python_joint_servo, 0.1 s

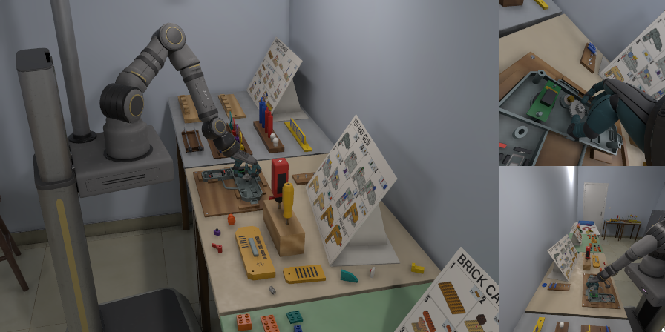R joints -42 53 -38 129 -8 -23 56, 440 -25 25, -1 0 -100, 91 -41 0, 16, tips 14 19 91, 15 58 92, 5 38 53. Torso joints 584. Base. Camera -127 -1506 901, 32 83 -46, 93 -37 -1
arm.servo_j([-0.726, 0.923, -0.659, 2.258, -0.132, -0.396, 0.969])
arm.gripper.move(0.016)
arm.move_thumb(0.014, 0.019, 0.091)
arm.move_index(0.015, 0.058, 0.092)
arm.move_middle(0.005, 0.038, 0.053)
torso.move(0.584)
base.move(0.000, 0.000, 0.000)

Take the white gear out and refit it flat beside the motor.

arm.servo_j([-0.726, 0.925, -0.659, 2.257, -0.132, -0.398, 0.969])
arm.gripper.move(0.020)
arm.move_thumb(0.014, 0.017, 0.091)
arm.move_index(0.015, 0.060, 0.092)
